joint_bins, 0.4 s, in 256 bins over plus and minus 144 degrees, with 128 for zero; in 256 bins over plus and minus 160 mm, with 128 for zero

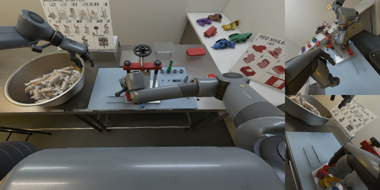R joints 60 35 -83 116 26 -68 73, 471 94 133, 0 0 -100, 86 51 0, 2, tips 17 35 123, 24 51 124, 6 55 125, -14 43 56. L joints 103 86 -125 87 -23 58 88, 546 296 275, 0 0 -100, -20 98 0, 25, tips 17 -18 124, 26 -75 125, 6 -44 75, -13 -40 66. Torso joints 775. Base. Head 0 58. Camera 119 0 654, 52 0 -85, -1 -100 0

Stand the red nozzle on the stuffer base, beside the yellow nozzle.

128 128 127 127 128 129 128 1 128 128 128 128 128 128 128 128 128 128 128 128 128 128 128 128 128 128 128 66 128 128 128 128 128 128 128 128 128 128 128 128 128 128 128 128 128 128
